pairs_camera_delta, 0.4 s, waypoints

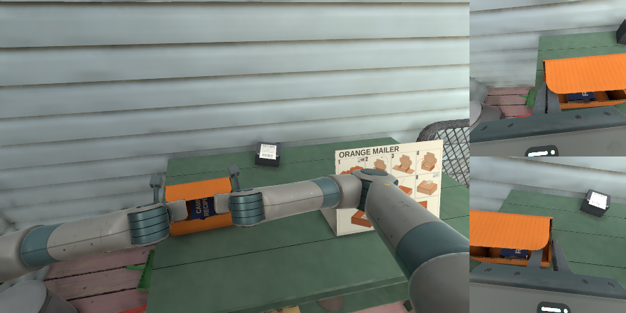R -12 137 697, -15 10 98, 99 -7 16, 21. L -215 165 661, -17 11 98, 96 -19 19, 2. Base. Camera 651, 0 -80 -60

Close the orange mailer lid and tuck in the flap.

R: position x=+2 y=+8 z=-1 rotation rx=-0.5 ry=-0.1 rz=-0.2 grip=+1 | L: position x=+1 y=+3 z=+0 rotation rx=+0.9 ry=+0.0 rz=+0.3 grip=-2 | base forward=+0 left=+0 turn_left=+0.0
